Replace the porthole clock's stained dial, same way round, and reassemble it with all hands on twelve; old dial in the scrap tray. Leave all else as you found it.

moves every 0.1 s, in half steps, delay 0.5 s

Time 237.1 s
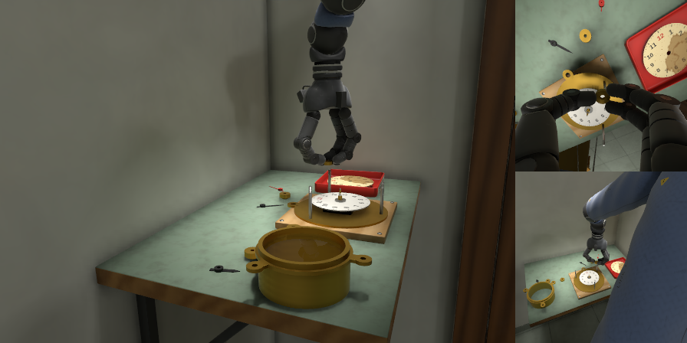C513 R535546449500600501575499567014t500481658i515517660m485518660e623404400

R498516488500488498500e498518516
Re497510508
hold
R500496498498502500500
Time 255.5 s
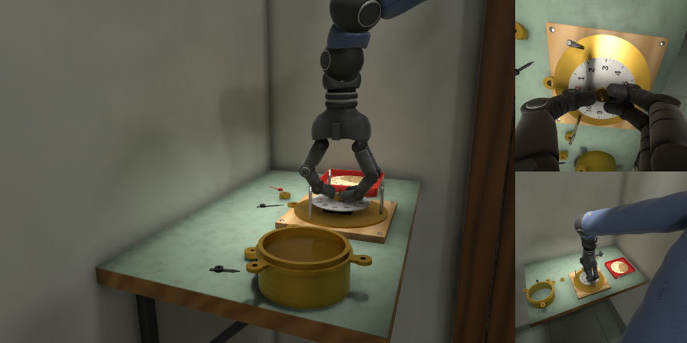C513 R537560434500600500583500445013t500481658i515518661m485515661e638429422

R504498499500602500500e510528515
R504498499500602502500
R504498499500602500500e510526515
R504498497500602500500
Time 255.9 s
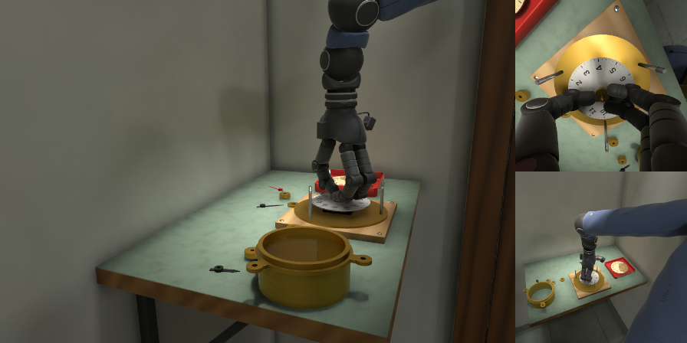C513 R537560434500600500525500403013t500481658i515518661m485515661e640435426

R502498496500602500500e506526513
R502498496500602500500
R502498496500602500500e506526513
R502498496502600500500
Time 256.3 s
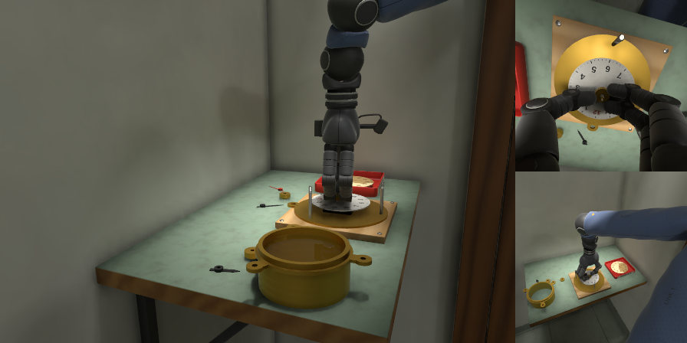C513 R537560434500600500454500411013t500481658i515518661m485515661e643440429

R502498496502602500500e509524511
R501498496500602502500
R501498496500602502500e507524511
R501498496500586500500t500507497i500492496m500493497
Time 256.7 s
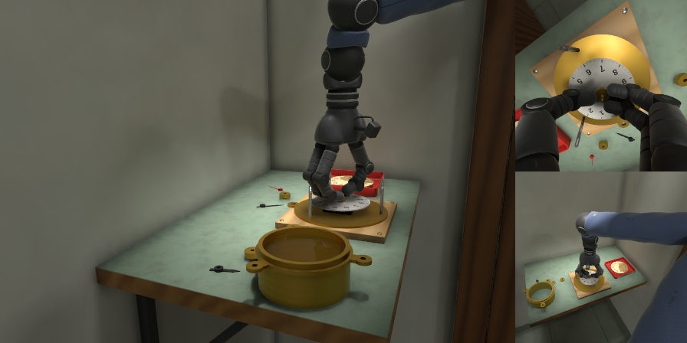C513 R538560434500600500406500466013t500481658i515518661m485515661e644445431

R501498496500546500500t500501499i500498499m500499499e498498500
R500498498500514500500t500499500i500501500m500501500e497484492
Rt500497500i500503500m500503500e495478489
R498498498500484500500t500495500i500504500m500504500e495480489
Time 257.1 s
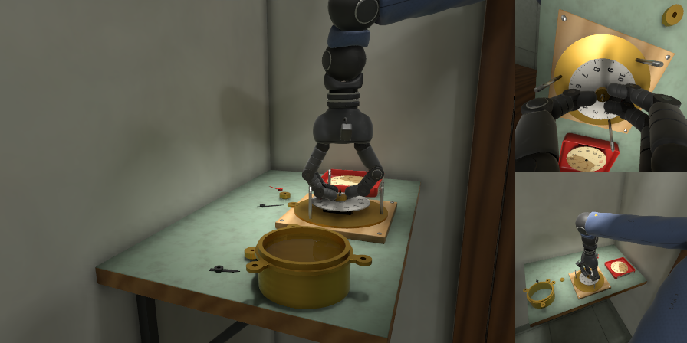C513 R538560434500600500407500538013t500481658i515518661m485515661e645450433

R498498498500448500500t500494500i500506500m500508500
R498496498500414500500t500496500i500504499e495482491
R498498500500400500500i500501499
R498498500500398500500m500501499e493478489
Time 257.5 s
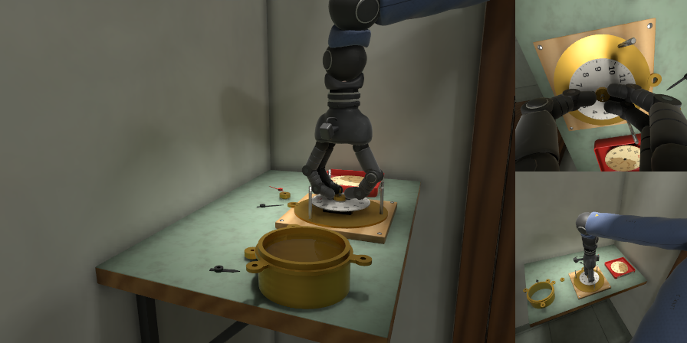C513 R538560434500600500423500564014t500481658i515519661m485516661e644447432

R498498500502398500500
R498496498502398500500e492476487
R498496498500398498500
R496496498500402498500
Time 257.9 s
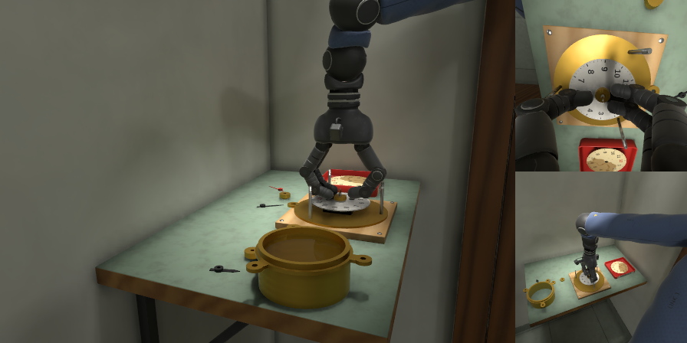C513 R538560434500600500403500526026t500475658i515524661m485523661e644442430

R498498498500406500500
R498498498500408500500
R498498498500406500500
R496498498500402500500
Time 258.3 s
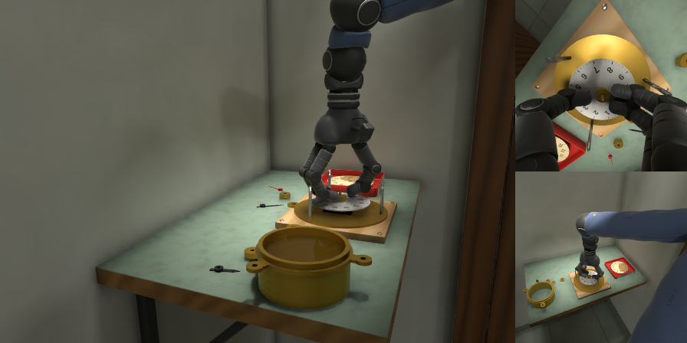C513 R538560434500600500411500455027t500475658i515524660m485523660e642437427

R496498498500398500500e492480487
R497496496500400500500
R499496496502398500500
R499498496500398500500e488476484
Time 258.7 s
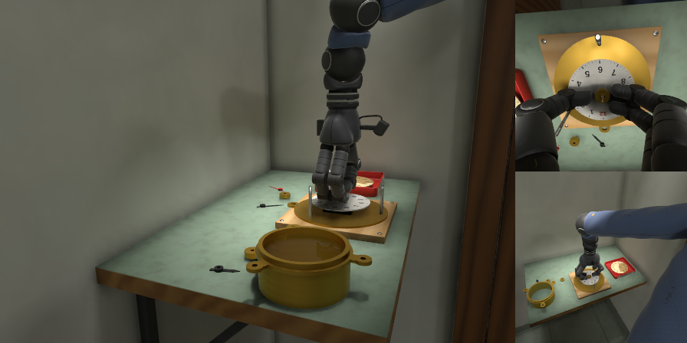C513 R538560434500600500460500408027t500475658i515524660m485523660e641434426

R498498498500400498500
R499496496502398498500
R501498496500398500500e490476483
R501498496500400500500
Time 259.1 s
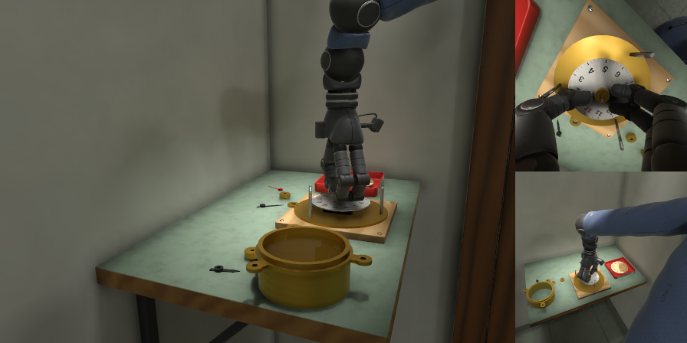C513 R537560434500600500531500405026t500475658i515524660m485523660e639429423

R501498496500400500500
R499498496500398500500e486476480
R498496498500398500500
R499496496500398500500
